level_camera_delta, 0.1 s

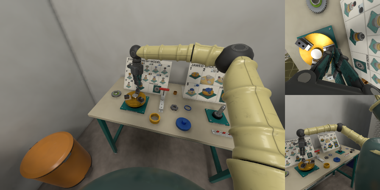R -39 411 644, 0 100 0, 76 0 65, 6. Base. Camera 567, 0 64 77, 100 0 0

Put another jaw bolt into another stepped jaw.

R500502500500500500494 B500500500
